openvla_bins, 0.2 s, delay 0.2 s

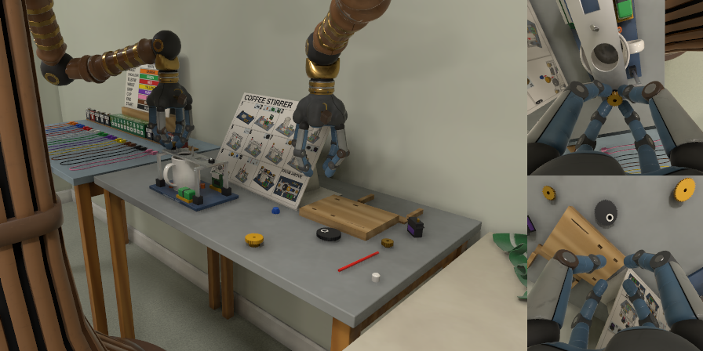R 133 -21 1053, 0 95 31, -69 -23 69, 48, tips 0 -34 179, 33 0 179, 0 33 179, -33 0 179. L -279 -102 1305, -1 95 31, -25 30 -92, 21, tips 0 20 179, 21 0 179, 0 -21 179, -22 0 179. Base. Camera 452, 1 -95 -31

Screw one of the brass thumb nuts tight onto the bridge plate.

128 128 128 128 128 128 63 128 128 128 128 128 128 128 128 128 128 128 128 128 128 128 128 128 128 4 128 119 123 115 128 122 128 141 122 138 128 122 128 128 128
